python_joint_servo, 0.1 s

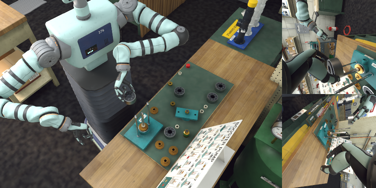R joints -4 77 -3 130 85 -47 -36, 398 -311 163, 55 -14 -82, 26 97 0, 16, tips 12 20 104, 13 59 106, 5 36 62. L joints 80 35 -72 133 60 -94 48, 376 -47 244, 66 10 -74, -13 99 1, 35, tips 13 -7 105, 13 -72 106, 5 -38 53. Torso joints 300. Base. Camera 949 -385 1144, -48 35 -80, 64 76 -5
right.servo_j([-0.075, 1.341, -0.050, 2.268, 1.483, -0.824, -0.635])
right.gripper.move(0.016)
right.move_thumb(0.012, 0.020, 0.104)
right.move_index(0.013, 0.059, 0.106)
right.move_middle(0.005, 0.036, 0.062)
left.servo_j([1.402, 0.605, -1.251, 2.327, 1.042, -1.639, 0.838])
left.gripper.move(0.035)
left.move_thumb(0.013, -0.007, 0.105)
left.move_index(0.013, -0.072, 0.106)
left.move_middle(0.005, -0.038, 0.053)
torso.move(0.300)
base.move(0.000, 0.000, 0.000)

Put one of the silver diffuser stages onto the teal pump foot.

right.servo_j([-0.068, 1.340, -0.054, 2.270, 1.479, -0.828, -0.629])
right.move_thumb(0.013, 0.020, 0.104)
right.move_index(0.013, 0.060, 0.106)
right.move_middle(0.005, 0.037, 0.063)
left.servo_j([1.421, 0.588, -1.225, 2.194, 1.048, -1.574, 0.776])
left.gripper.move(0.020)
left.move_thumb(0.014, -0.032, 0.101)
left.move_index(0.015, -0.047, 0.102)
left.move_middle(0.005, -0.038, 0.052)
